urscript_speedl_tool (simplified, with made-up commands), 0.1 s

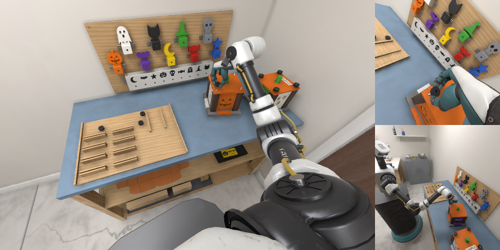R 152 436 616, -1 100 -1, -59 0 81, 20, tips 15 27 124, 24 62 125, 6 61 125, -10 43 56, -22 42 51. Base. Head -29 49. Camera 642, 1 77 63, 100 -2 0

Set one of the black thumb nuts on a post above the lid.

speedl(in_tool([0.000, -0.005, 0.025, -0.01, 0.10, -0.01]), a=5)
rq_move(241)
set_thumb([0.000, 0.000, 0.000])
set_index([0.000, 0.000, 0.000])
set_middle([0.000, 0.000, 0.000])
set_ring([0.000, 0.000, 0.000])
set_little([0.000, 0.000, 0.000])
set_base([0.000, 0.000, 0.00])
set_head([0.00, 0.00])
